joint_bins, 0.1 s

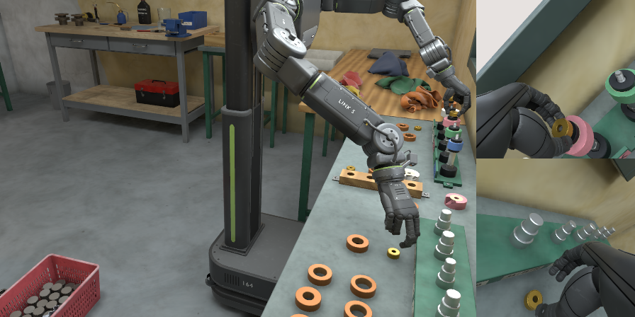R joints 56 71 -89 71 44 -44 85, 487 -595 56, 0 0 -100, 57 -82 0, 39, tips 13 14 105, 20 65 105, 5 65 105, -8 34 56, -17 33 50. L joints 93 18 -121 83 54 -48 83, 610 47 143, -1 0 -100, -100 9 1, 18, tips 14 -25 104, 20 -56 105, 6 -55 105, -8 -36 47, -18 -35 43. Torso joints 782. Base. Camera 442 -1351 563, -35 83 -43, 92 39 0

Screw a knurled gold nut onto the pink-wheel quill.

128 128 128 128 128 128 128 121 128 128 128 128 128 128 128 128 128 128 128 128 128 128 128 129 129 125 121 169 146 64 12 128 128 128 128 128 128 128 128 128 128 128 128 128 128 128 128 128 128 128
